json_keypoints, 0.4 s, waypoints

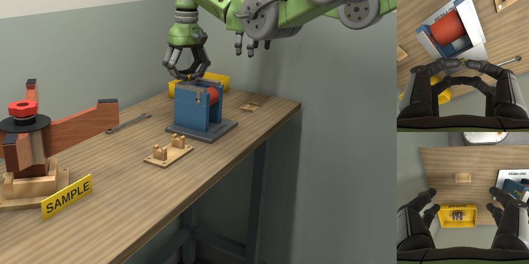R 440 -233 186, 0 0 -100, 1 100 0, 99, tips 19 -58 146, 18 58 147, -18 57 147, -18 -57 147. L 539 -22 126, -1 0 -100, 51 86 0, 7, tips 17 11 131, 18 -12 131, -18 -6 129, -18 4 129. Base. Camera -32 922 447, 45 -80 -39, -87 -50 3
{"right": {"points": [440.7, -233.0, 306.3, 439.6, -292.5, 186.3, 441.2, -173.4, 186.3], "thumb": [18.8, -57.5, 146.2], "index": [18.4, 57.6, 146.8], "middle": [-18.4, 57.5, 146.7], "ring": [-18.4, -57.4, 146.7]}, "left": {"points": [540.1, -22.3, 245.5, 546.4, -10.1, 125.5, 532.5, -33.6, 125.5], "thumb": [17.2, 11.4, 130.6], "index": [18.4, -11.9, 130.9], "middle": [-18.4, -5.7, 128.8], "ring": [-18.4, 4.3, 129.1]}, "base": [0.0, 0.0, 0.000]}

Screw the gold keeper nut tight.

{"right": {"points": [441.2, -232.6, 306.0, 439.5, -292.4, 186.0, 442.1, -172.8, 185.9], "thumb": [18.8, -58.1, 146.2], "index": [18.4, 57.3, 146.9], "middle": [-18.4, 57.3, 146.7], "ring": [-18.4, -57.3, 146.7]}, "left": {"points": [527.0, -30.4, 244.7, 536.4, -28.9, 124.7, 516.6, -31.2, 124.8], "thumb": [18.1, -8.0, 115.8], "index": [18.4, 19.1, 104.0], "middle": [-18.4, 21.3, 105.8], "ring": [-18.4, -23.1, 104.7]}, "base": [-0.2, 0.4, 0.000]}
